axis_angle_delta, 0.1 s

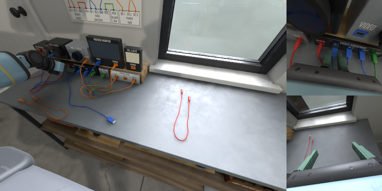R 504 -343 264, 69 11 -71, 15 -99 -1, 110. L 676 630 32, 71 -1 -71, -1 -100 0, 19. Base. Head 17 46. Camera 230 24 430, 67 21 -72, 29 -96 0

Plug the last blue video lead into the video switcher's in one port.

right position: 0.1 0.0 0.0
left position: 0.8 0.0 0.0; rotation: 0.18 -0.98 0.10 0.4; gripper: 0.0
base: 0.0 0.0 0.0
